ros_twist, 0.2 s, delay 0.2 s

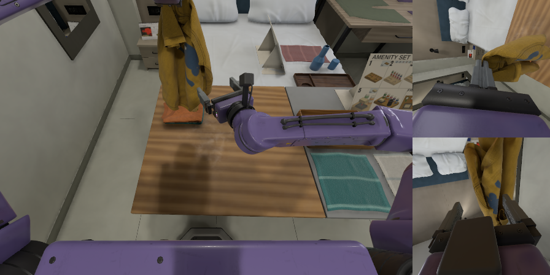R 520 -32 402, 91 37 -20, -38 92 -4, 94. L 611 64 600, 81 -6 -58, -57 5 -82, 3. Base. Head 0 57. Camera 120 0 757, 54 0 -84, 0 -100 0

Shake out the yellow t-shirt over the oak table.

right_twist: {linear: {x: -0.001, y: -0.003, z: -0.002}, angular: {x: 0.00, y: 0.00, z: 0.00}}
right_gripper: {position: 0.094}
left_twist: {linear: {x: 0.000, y: 0.000, z: 0.000}, angular: {x: 0.00, y: 0.00, z: 0.00}}
left_gripper: {position: 0.003}
cmd_vel: {linear: {x: 0.000, y: 0.000}, angular: {z: 0.00}}
head: {pan: 0.00, tilt: 0.00}
